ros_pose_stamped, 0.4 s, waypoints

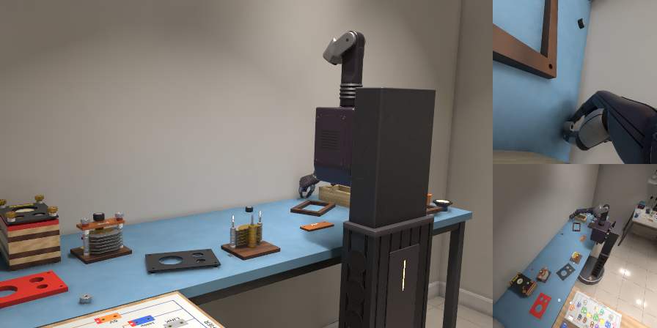R 609 -369 13, 45 -21 -87, 43 90 0, 4, tips 13 27 104, 14 50 105, 5 37 57, -8 34 51, -16 31 48. Base. Camera -837 1026 455, 80 -59 -15, -59 -81 1
pose: {position: {x: 0.6089, y: -0.3690, z: 0.0127}, orientation: {x: 0.212, y: 0.942, z: -0.056, w: 0.252}}
gripper: {position: 0.0041}
thumb: {thumb_x: 0.0130, thumb_y: 0.0270, thumb_z: 0.1041}
index: {index_x: 0.0137, index_y: 0.0504, index_z: 0.1055}
middle: {middle_x: 0.0054, middle_y: 0.0368, middle_z: 0.0565}
ring: {ring_x: -0.0079, ring_y: 0.0336, ring_z: 0.0512}
little: {little_x: -0.0163, little_y: 0.0311, little_z: 0.0479}
base: {forward: 0.0000, left: 0.0000, turn_left: 0.000}

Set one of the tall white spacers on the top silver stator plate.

pose: {position: {x: 0.5895, y: -0.3615, z: 0.0137}, orientation: {x: 0.212, y: 0.942, z: -0.056, w: 0.252}}
gripper: {position: 0.0000}
thumb: {thumb_x: 0.0137, thumb_y: 0.0357, thumb_z: 0.1019}
index: {index_x: 0.0144, index_y: 0.0413, index_z: 0.1024}
middle: {middle_x: 0.0053, middle_y: 0.0367, middle_z: 0.0568}
ring: {ring_x: -0.0080, ring_y: 0.0338, ring_z: 0.0512}
little: {little_x: -0.0162, little_y: 0.0318, little_z: 0.0474}
base: {forward: -0.0001, left: 0.0001, turn_left: 0.000}
